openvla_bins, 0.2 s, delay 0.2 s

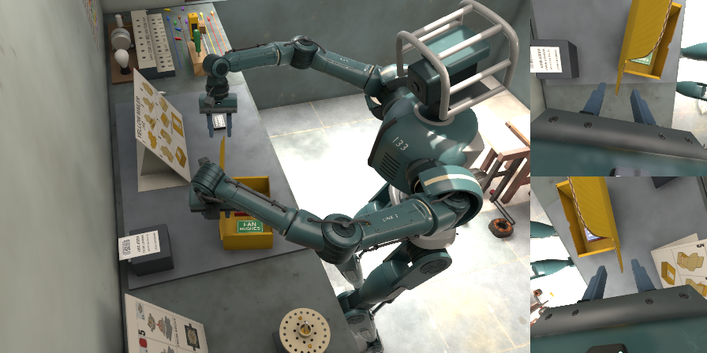R -138 -135 1321, 1 86 51, -100 3 -3, 44. L -126 97 1114, -2 43 90, 100 -3 3, 44. Base. Camera 1148, 2 -67 -74

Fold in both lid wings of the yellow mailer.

128 136 132 127 126 128 79 129 131 137 129 126 130 79 128 128 128
